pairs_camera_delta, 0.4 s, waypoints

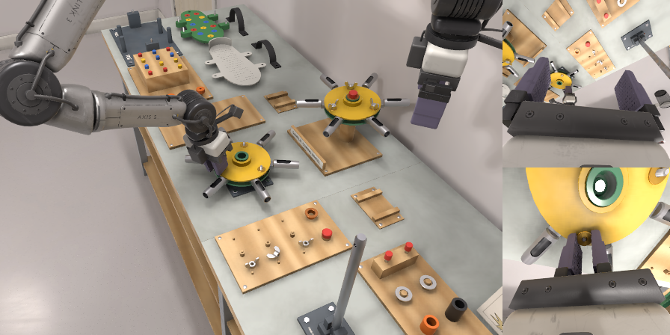R -83 -6 1027, 22 65 73, 81 30 -51, 17. L 280 -106 675, -1 73 68, -37 63 -68, 94. Base. Camera 756, 0 -73 -68

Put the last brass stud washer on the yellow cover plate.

R: position x=-1 y=+2 z=+2 grip=-17 | L: position x=+0 y=+0 z=+0 | base forward=+0 left=+0 turn_left=+0.0
